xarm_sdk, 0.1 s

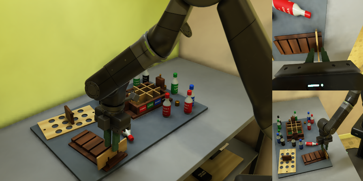R 535 -192 80, 7 9 -99, -80 60 0, 22. Base. Camera 396 431 621, 8 -87 -48, -100 -8 -2
arm.set_servo_cartesian([534.9, -192.2, 79.6, 180.0, 6.8, -127.0])
arm.set_gripper_position(173)
base.move(0.0, 0.0, 0.0)

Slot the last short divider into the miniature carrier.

arm.set_servo_cartesian([533.8, -192.0, 63.9, 179.9, 6.8, -127.0])
base.move(0.0, 0.1, 0.0)
